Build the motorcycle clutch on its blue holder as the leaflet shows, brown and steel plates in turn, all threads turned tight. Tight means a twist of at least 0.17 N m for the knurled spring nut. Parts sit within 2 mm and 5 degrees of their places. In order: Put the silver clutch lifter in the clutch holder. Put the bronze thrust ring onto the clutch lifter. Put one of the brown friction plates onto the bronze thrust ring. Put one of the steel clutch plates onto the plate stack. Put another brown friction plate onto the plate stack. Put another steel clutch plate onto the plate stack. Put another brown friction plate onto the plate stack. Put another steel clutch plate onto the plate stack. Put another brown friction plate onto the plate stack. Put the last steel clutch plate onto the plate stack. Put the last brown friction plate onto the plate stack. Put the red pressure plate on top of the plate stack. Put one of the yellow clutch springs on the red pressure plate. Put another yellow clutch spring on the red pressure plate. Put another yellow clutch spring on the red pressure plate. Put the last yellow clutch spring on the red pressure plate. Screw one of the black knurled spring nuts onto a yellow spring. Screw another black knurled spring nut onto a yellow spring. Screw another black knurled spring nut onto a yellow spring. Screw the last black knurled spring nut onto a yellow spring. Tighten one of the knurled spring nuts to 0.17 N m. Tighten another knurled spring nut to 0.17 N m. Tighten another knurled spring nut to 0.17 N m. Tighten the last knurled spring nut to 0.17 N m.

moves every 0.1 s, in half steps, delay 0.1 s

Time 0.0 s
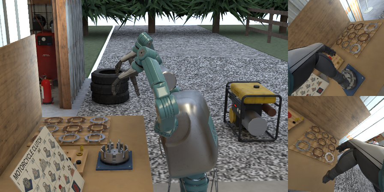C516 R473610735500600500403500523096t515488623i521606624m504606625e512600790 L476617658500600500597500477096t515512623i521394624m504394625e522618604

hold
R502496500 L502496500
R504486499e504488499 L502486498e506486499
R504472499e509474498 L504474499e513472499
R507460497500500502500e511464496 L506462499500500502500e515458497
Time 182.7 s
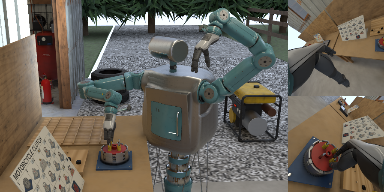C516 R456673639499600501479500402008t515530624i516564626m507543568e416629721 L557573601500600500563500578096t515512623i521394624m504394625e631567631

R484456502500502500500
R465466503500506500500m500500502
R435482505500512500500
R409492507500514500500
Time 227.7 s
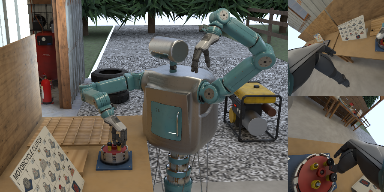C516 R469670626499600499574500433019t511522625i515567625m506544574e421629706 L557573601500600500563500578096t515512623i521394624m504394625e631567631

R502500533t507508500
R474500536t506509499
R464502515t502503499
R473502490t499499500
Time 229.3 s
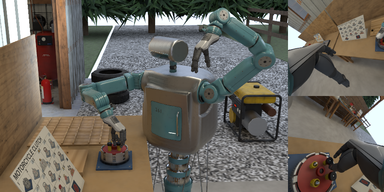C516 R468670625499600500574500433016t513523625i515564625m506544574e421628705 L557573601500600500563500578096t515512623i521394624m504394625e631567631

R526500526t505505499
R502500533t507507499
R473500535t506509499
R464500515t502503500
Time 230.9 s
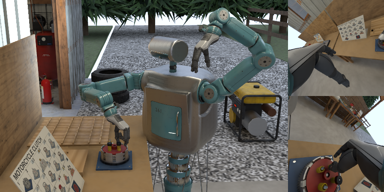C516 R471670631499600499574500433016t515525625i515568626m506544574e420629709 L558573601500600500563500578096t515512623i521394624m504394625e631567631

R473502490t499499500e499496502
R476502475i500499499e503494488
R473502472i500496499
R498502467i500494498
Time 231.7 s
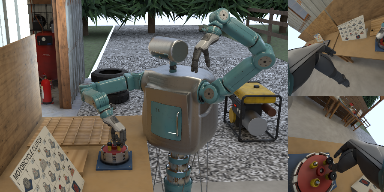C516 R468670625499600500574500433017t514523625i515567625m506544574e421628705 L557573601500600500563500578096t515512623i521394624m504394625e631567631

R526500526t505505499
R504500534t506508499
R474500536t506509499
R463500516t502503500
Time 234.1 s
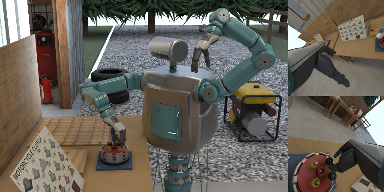C516 R468670625499600500574500433017t514523625i515567625m506544574e421628705 L557573601500600500563500578096t515512623i521394624m504394625e631567631

R526500526t505505500
R502500533t506508499
R474500536t505509499
R466502516t501504499
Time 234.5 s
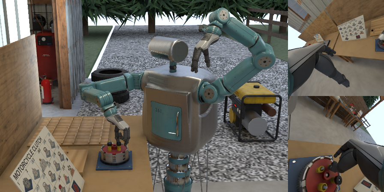C516 R471670631499600499574500433016t515524625i515568625m506544574e420628709 L558573601500600500563500578096t515512623i521394624m504394625e631567631

R473502490t499500500
R476500475t499498500
R470500476
R476502486i499494499
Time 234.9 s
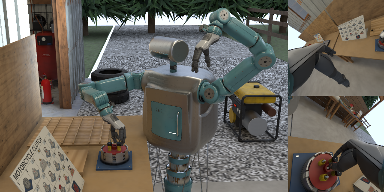C516 R466670631500600500575500433016t516527624i516572626m506544574e419629711 L558573601500600500563500578096t515512623i521394624m504394625e631567631

hold
Rt499500500i500495499
Ri501495500
R502500497i501495500
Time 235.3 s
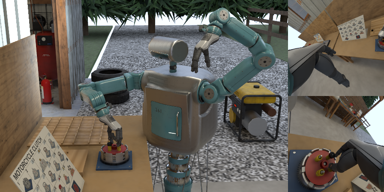C516 R463670629500600500574500433015t516526624i514570625m506544574e419629710 L557573601500600500563500578096t515512623i521394624m504394625e631567631

R519500482i501495500
R537500469e514494464
R536500485i500499500e508492477
R526500512i500502500
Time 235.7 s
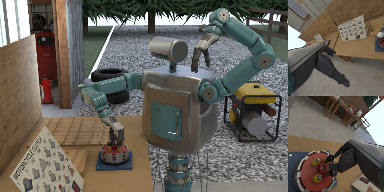C516 R467670626500600500574500433013t515526624i516565625m506544574e421628706 L557573601500600500563500578096t515512623i521394624m504394625e631567631

R527500525i500503500
R526500526t505504500
R503500535t508507500
R476500537t508510500
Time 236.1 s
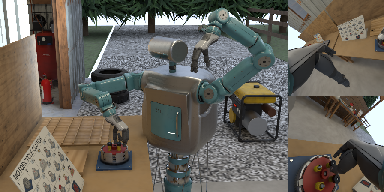C516 R471670629499600499574500433021t510519625i516567625m506544574e420628707 L557573601500600500563500578096t515512623i521394624m504394625e630567631

R466500516t503505500
R472500489t499500500
R476500475i499499500
R473500475t499498500
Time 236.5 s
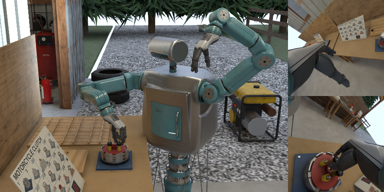C516 R467670632500600500575500433014t516528625i517570626m506544574e419628711 L557573602500600500563500578096t515512623i521394624m504394625e631567631

R493502486i499495499
R523500498i500494499
R527500503i500495499
R512500500i500496499
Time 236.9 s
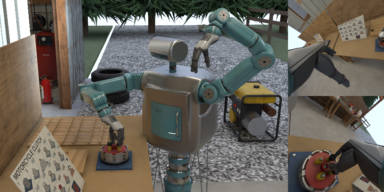C516 R466670629500600500574500433015t515526625i515569626m506544574e420629709 L557573601500600500563500578096t515512623i521394624m504394625e631567631

Ri500500499
Ri500501500
R500496500t500498500i500504501
R497480501
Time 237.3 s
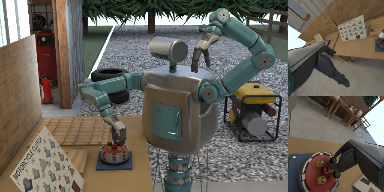C516 R468670629500600500574500433014t515526625i515566625m506544574e420629709 L557573601500600500563500578096t515512623i521394624m504394625e631567631

R489466502500502500500e497476505
R466470509500508500500i500501500
R438480514500512500500
R416490519501516498500
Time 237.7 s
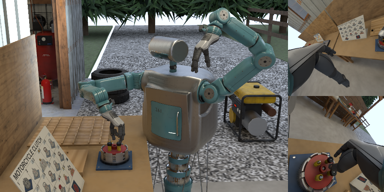C516 R465665630500600499573500431017t515524625i515569626m506544574e419625710 L557573601500600500563500578096t515512623i521394624m504394625e631567631

R402494522500518500500
R396500523500520500500
R396504523500520500500
R396510523500520500500e492496541
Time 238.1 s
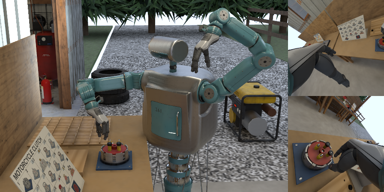C516 R445664634500600499563499422017t515524624i515570626m506544574e416625721 L557573601500600500563500578096t515512623i521394624m504394625e631567631

R396516523502520501500
R398520521502520501500
R399522522500520500500
R399524522499520502500
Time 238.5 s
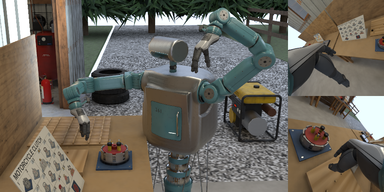C516 R423667639500600500551500414017t515524624i515570626m506544574e415626729 L557573601500600500563500578096t515512623i521394624m504394625e631567631

R399524522499520502500
R400526521502520501500
R402524522502520501500e501500496
R413522519499518502500
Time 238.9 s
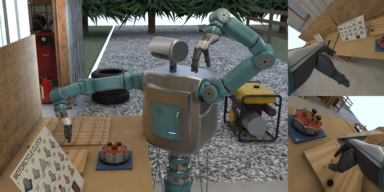C516 R402672644500600500538500407017t515524624i515570626m506544574e415628731 L557573601500600500563500578096t515512623i521394624m504394625e631567631

R430516516499514502500
R460510510
R486504503
hold
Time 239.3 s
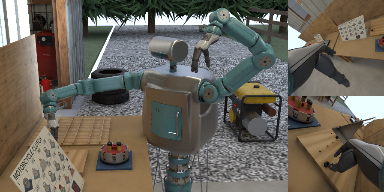C516 R387675647500600500529500404017t515524624i515570626m506544574e415628729 L557573601500600500563500578096t515512623i521394624m504394625e631567631

hold
R498522499500502500500
R498542499
R498548499
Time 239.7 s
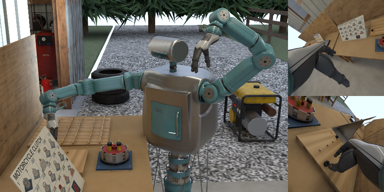C516 R386677647500600500528500404017t515524624i515570626m506544574e415629729 L557573601500600500563500578096t515512623i521394624m504394625e631567631

R500540500
R500530500
R500522500
R500512500
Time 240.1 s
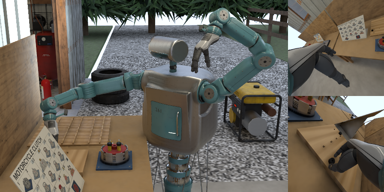C516 R386686647500600500528500404017t515524624i515570626m506544574e416633728 L557573601500600500563500578096t515512623i521394624m504394625e631567631

hold
R500500500
hold
Rt500503500i500497500
Rt500506500i500494500
hold
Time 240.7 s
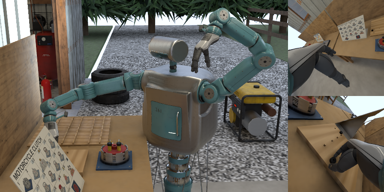C516 R386687647500600500528500404015t515526625i515568626m506544574e416634728 L557573601500600500563500578096t515512623i521394624m504394625e631567631

Rt500505500i500494500
Rt500504500i500494500
Rt500502499i500496499
Rt500506498i501493498m500500498
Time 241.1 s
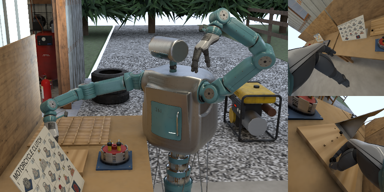C516 R386687647500600500528500404009t515529625i515563626m506544574e416634728 L557573601500600500563500578096t515512623i521394624m504394625e631567631

Rt501510497i502491497m500500497
Rm500500497
Rt501511497i501491497m500500497
Rm500500497
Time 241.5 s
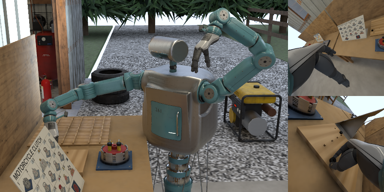C516 R386687647500600500528500404008t515530624i516562626m506544572e416634728 L557573601500600500563500578096t515512623i521394624m504394625e631567631

Rm500500497
hold
Rt501509498m500500497
R500496500
R500480500
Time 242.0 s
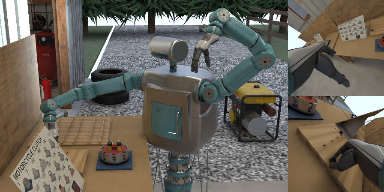C516 R386687647500600500528500404008t515530624i515563625m506544568e416634728 L557573601500600500563500578096t515512623i521394624m504394625e631567631

R500460500t501510497m500500497
R503448499
R511446498502498501500e496472507
R535454497502492501500m500501498e494474513
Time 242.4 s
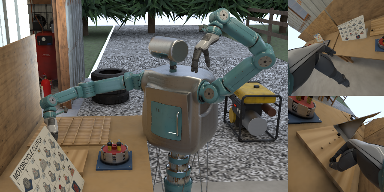C516 R387680647500600500528500404008t515530624i515563625m507544565e416631729 L557573601500600500563500578096t515512623i521394624m504394625e631567631

R561462495500486500500
R585470491498480499500
R597472487500478500500
R603474489501476498500
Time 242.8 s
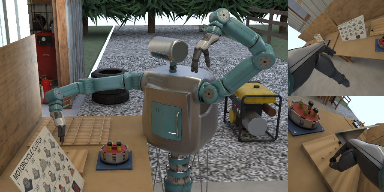C516 R398672646499600500537500407008t515530624i515563625m507545563e415627732 L557573601500600500563500578096t515512623i521394624m504394625e631567631

R606476488501476498500
R606478488499476497500e500490493
R606480488499476497500
R606484488500476500500
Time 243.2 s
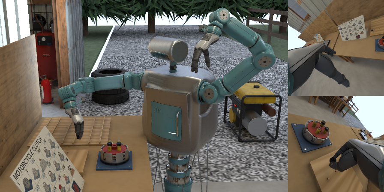C516 R420667643499600500552500415008t515530624i515563625m507545563e415626732 L557573601500600500563500578096t515512623i521394624m504394625e631567631

R606490488500474500500
R604494487501476498500
R599498488501478498500
R582500492500482500500e504496469
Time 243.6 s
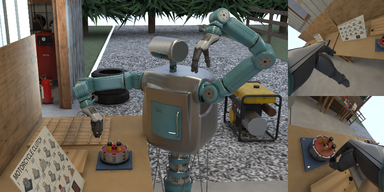C516 R443664641499600500567500425008t515530624i515563625m507545563e415625727 L557573601500600500563500578096t515512623i521394624m504394625e631567631

R559500494498486499500
R533500498499492497500
hold
hold
